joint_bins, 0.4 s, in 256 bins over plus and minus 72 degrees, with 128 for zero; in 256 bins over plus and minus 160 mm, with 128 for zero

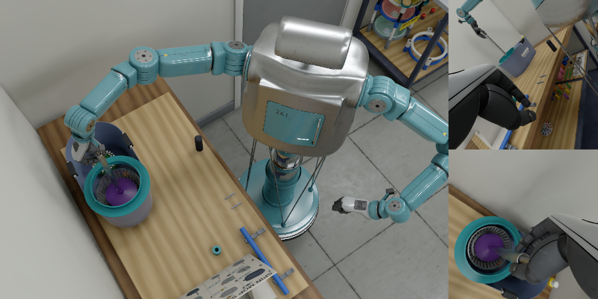R joints 115 61 -105 53 87 -94 37, 461 -565 454, -35 30 -89, 58 -68 -45, 19, tips 15 30 123, 21 63 125, 4 64 124. L joints 12 72 -40 110 125 -50 -88, 299 241 208, 1 -34 -94, -7 94 -34, 2, tips 15 -34 124, 16 -59 125, 6 -44 74. Torso joints 465. Base. Camera 956 50 1775, -43 -16 -89, -31 95 -2

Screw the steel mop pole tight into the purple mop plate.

131 128 121 128 132 115 214 11 128 128 128 128 128 128 128 128 128 128 128 128 128 128 128 128 6 128 128 128 128 128 128 128 128 128 128 128 128 128
